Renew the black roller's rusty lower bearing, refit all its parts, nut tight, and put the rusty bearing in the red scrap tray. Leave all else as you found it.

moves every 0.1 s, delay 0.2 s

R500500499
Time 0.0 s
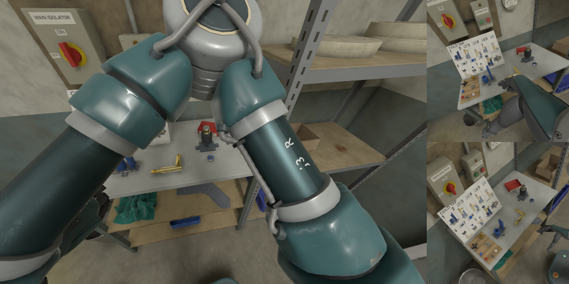C542 R424570279428566522538510592096t515488623i521606624m504606625r487607622l472604602e497507300

hold
Ri501500500r500489501l500498501
Ri502500500m501500500r500458494l502476507
Ri502500500m502500500r502437467l506446496
Rm502500500r503450448l507440468
Rl505463455
Rr501497480l501490465
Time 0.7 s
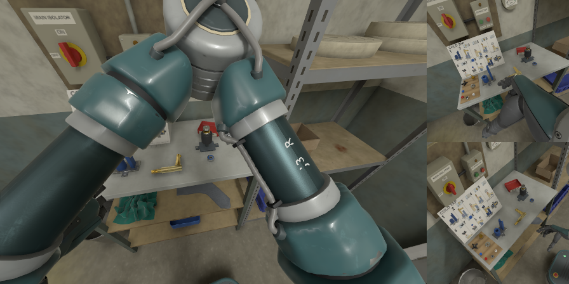C542 R424570279428566522538510592096t515488623i523605624m505606625r488561613l474576609e497507300

Rl500500486
Ri500498501r500501495l500501494
R504500506500500499500t500506501i500491501m500494500
R511500517499501496500t500511501i500486501m500488500
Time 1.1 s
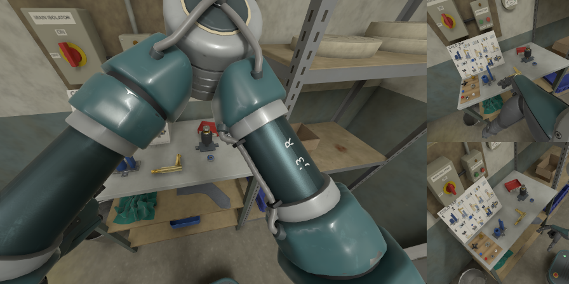C542 R424570279428566522538510592096t515488623i523606624m506606625r490539570l478539563e497507300

R519500530497502493500t500512501i501488500m500488500
R525501540496502491500t500513500i501490500m500488500
R528501545496502491500t500512500i500489500m500488500
R529501545496503491500t500512500i500496500m500488500
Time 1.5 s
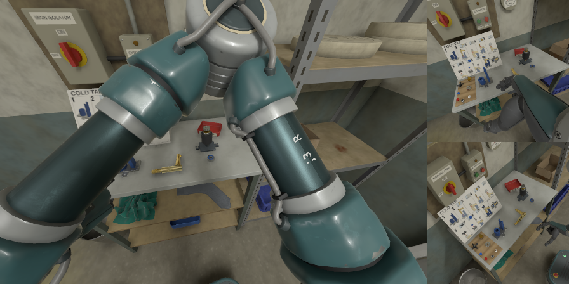C542 R429570286432570522540510591081t515498624i523592626m506596625r490540566l479539560e504508305

R528501544496503490500t500506500i500496500m500495500
R528500545496503490500t500504500i500497500m500496500
R528500545496503490500t501513499i499491500m500493499r500500499l500500499
R527501545496503490500t500501500i500498500m500498500r499500500l501500500
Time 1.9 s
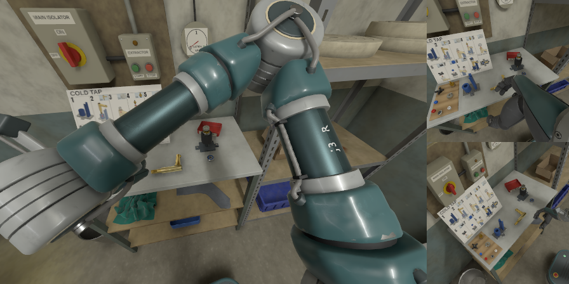C542 R441571305443580519544510589056t515512624i524584626m506582625r490540566l479539560e522511313

R527502545497503489500t501514498i500493499m500493499r500500499l500500499
R527501545497503489500t499495500i500503499m500503500r500500501l500500501
R527501545496503490500i500503500
R527501545496503490500e523506501
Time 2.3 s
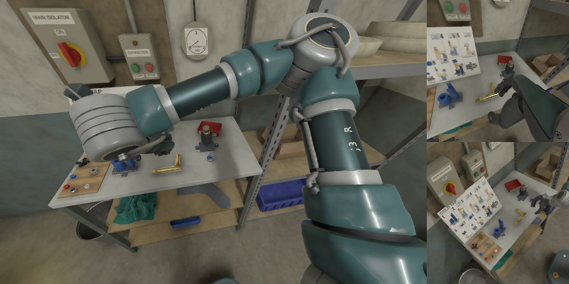C542 R453572324456589516549509586043t516519624i524577625m506578625r490540566l479539559e538514317

R527501545497502490500e518505500
R526500544497502490500r500500499e514505501
R526501545496503490500e510506502
R527501545496503490500
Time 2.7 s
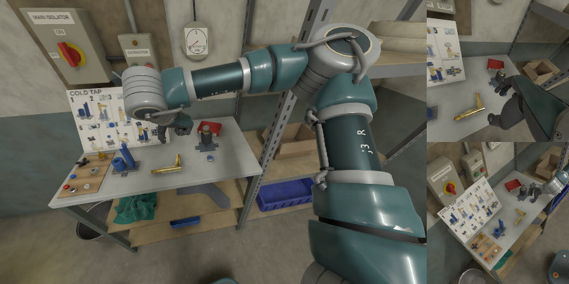C542 R466573343470595511554507584051t515514624i524580625m506581625r490540567l478539560e548517317

R527502545497503490500
R527502545497503490500
R526504545497503490500
R525507544497502491500
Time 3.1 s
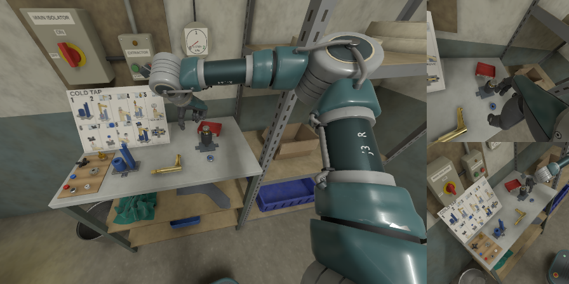C542 R478574362484599506558504582052t515514624i524580625m506581625r490540566l478539560e551520318

R519515538497502492500
R511524529499501495500
R504527518500501497500
R500523510
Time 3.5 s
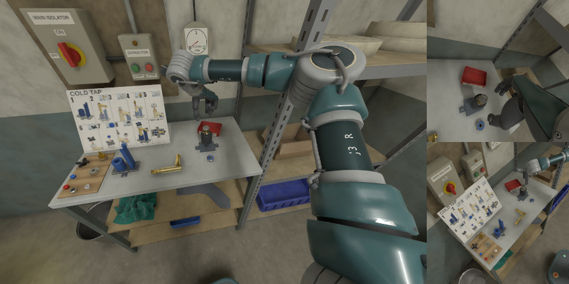C542 R489577381497600500561502579052t515514624i524580625m506581625r490540566l478539560e548524320

R498514504
hold
hold
hold
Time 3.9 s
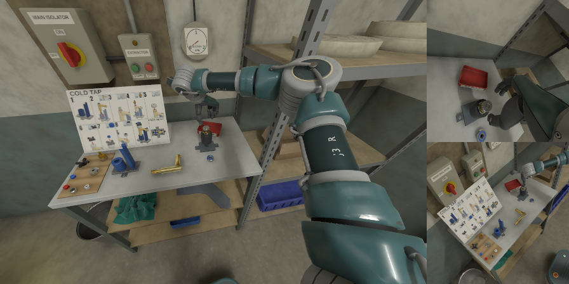C542 R491587387500600500561500579052t515514624i524580625m506581625r490540566l478539560e546529323

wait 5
R499499498
R499499497
hold
hold
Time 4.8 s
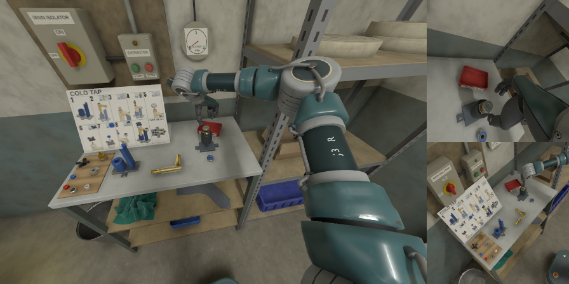C542 R490587387500600500561500579052t515514624i524580625m506581625r490540566l478539560e545529323

R499500499t500501500
R500507499t500505500i500495500m500496500
R500516499
R500522498t500505500i500495500m500496500
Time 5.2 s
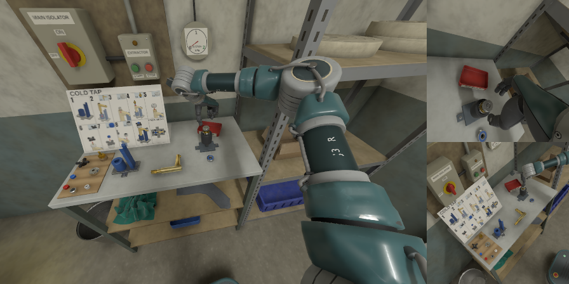C542 R490587386500600500561500579051t515514624i524580625m506581625r490540566l478539560e546529323

R499522498t501500500i500499500m500500501l500500499
R499517498t501513498i500493499m500494499r500500499l501500498
R499513498t500501500i500499500m500498500r500500501l501500500
Rt500508499i500495499m500495499r500501500l501500500
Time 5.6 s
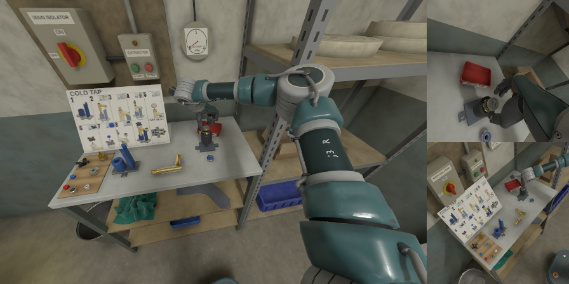C542 R490596386500600500561500579042t515519624i524575625m506577625r490540566l478539560e546532324

R500502499t500495501i500502500m500501500r500500501l500500501
Rm500501501
Rt500495501
Rt500502500i500498500m500498500
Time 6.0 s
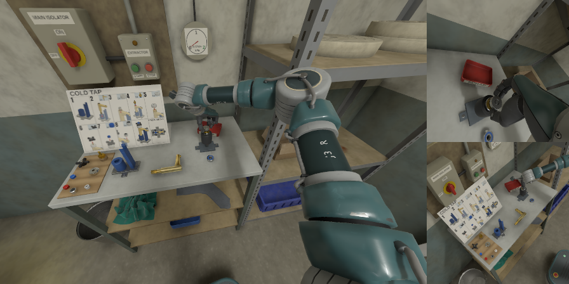C542 R491599386500600500561500579034t515523624i524572625m506573625r490540566l479539560e545534324

Rt500505500i500496500m500495500
Rt500505500m500495500
Rt500504500i500496500m500495500
Rt500501500i500496500m500495500
Rt500499500m500495500
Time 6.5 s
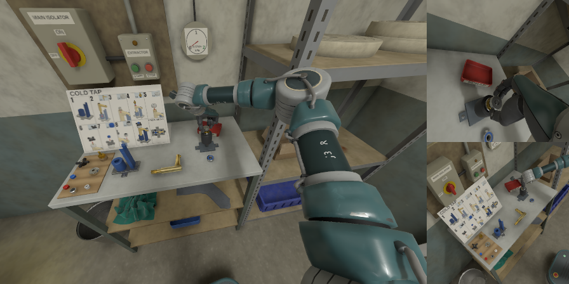C542 R491599386500600500561500579029t515525624i524569625m506569625r490540566l479539560e545534324

Ri500501500m500498500
Rt500507499i500499500m500498499r500500499l500500499
Rt501513497i499496499m500495498r500500497l500500497
Rl501500497
Rt500508498r500500497
Rt501509498i500495499m500494498r500500497l501501497
